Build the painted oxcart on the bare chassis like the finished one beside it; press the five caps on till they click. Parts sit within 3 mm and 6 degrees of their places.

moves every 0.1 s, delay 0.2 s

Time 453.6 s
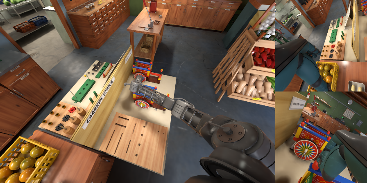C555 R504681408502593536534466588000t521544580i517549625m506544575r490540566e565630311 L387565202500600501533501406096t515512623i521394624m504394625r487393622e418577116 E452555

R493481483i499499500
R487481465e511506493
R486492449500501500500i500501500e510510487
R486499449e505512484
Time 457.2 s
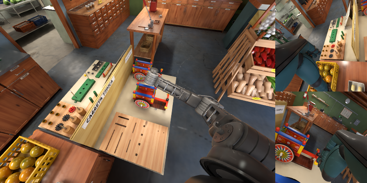C555 R530654400503594534535467588000t521544580i517548625m506544575r490540566e597623310 L387564202500600501533501406096t515512623i521394624m504394625r487393622e418576116 E452555

Rt498492529i499528504m500502520r500498513
Rt495468542i501544502m498522541r498510539
Rt495449534i503542499m498555544r497547554
Rt496454516i505532496m499553529r496565541
Rt498471500i504517496m500541509r499549518
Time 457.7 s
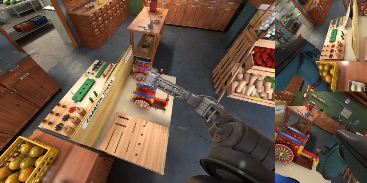C555 R530654400503594534535467588008t519537608i516573629m505546597r490538582e597623310 L387564202500600501533501406096t515512623i521394624m504394625r487393622e418576116 E452555

Rm500518500r501524500
Rt500496499r501511498
Ri500503499m500503500
hold
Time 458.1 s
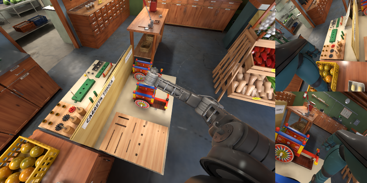C555 R530654400503594534535467588096t515489623i521603625m504603625r487599624e597623310 L387564201500600501533501406096t515512623i521394624m504394625r487393622e418576116 E452555

hold
hold
hold
hold
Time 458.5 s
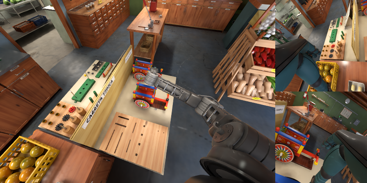C555 R530654400503594534535467588096t515488623i521605624m504606625r487606622e597623310 L387564202500600501533501406096t515512623i521394624m504394625r487393622e418576116 E452555

hold
hold
hold
hold
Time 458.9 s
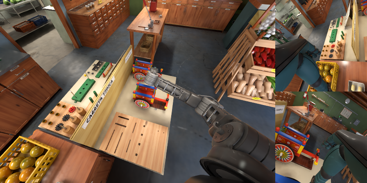C555 R530654400503594534535467588096t515488623i521605624m504606625r487606622e597623310 L387564202500600501533501406096t515512623i521394624m504394625r487393622e418576116 E452555

hold
hold
hold
hold
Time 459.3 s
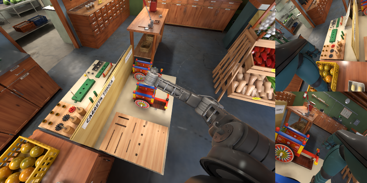C555 R530654400503594534535467588096t515488623i521605624m504606625r487606622e597623310 L387564202500600501533501406096t515512623i521394624m504394625r487393622e418576116 E452555

done
